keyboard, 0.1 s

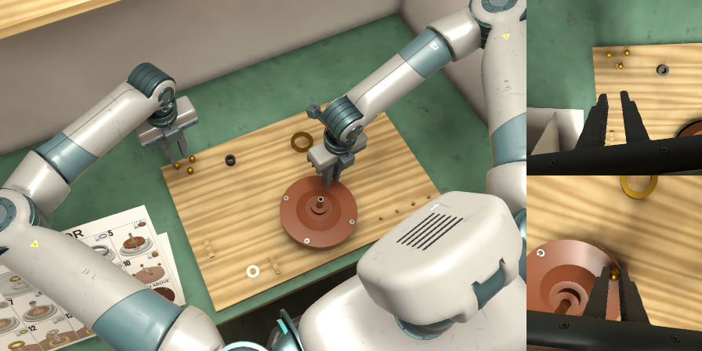R 140 1043 525, 0 100 0, 86 0 51, 15. L -225 951 541, 0 100 0, 86 0 50, 21. Base. Camera 1128, -2 89 45, 100 3 0

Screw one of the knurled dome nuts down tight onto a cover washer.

R> e12 x15
